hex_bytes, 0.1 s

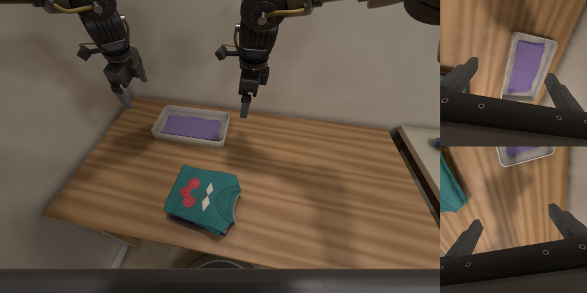R 82 346 455, 1 98 18, 19 -18 96, 109. L -272 347 497, -7 98 20, 19 -18 96, 110. Base. Head 0 52. Camera 652, 0 79 61, 100 0 0

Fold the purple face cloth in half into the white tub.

7A37F17B88027E880A02D7FD7DF7B88017F47FB000800800800800800
